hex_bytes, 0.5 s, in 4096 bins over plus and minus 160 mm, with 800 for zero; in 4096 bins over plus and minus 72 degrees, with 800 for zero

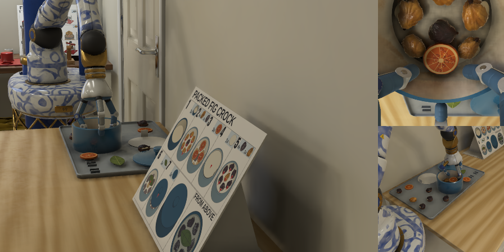R -251 472 1739, 8 97 -25, 97 -13 -21, 62, tips 0 -40 147, 34 20 146, -33 19 146. Base. Camera 1341, 0 25 97, 100 -1 0

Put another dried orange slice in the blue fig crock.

79984A61C800800800903800800800800800800800800800800800800
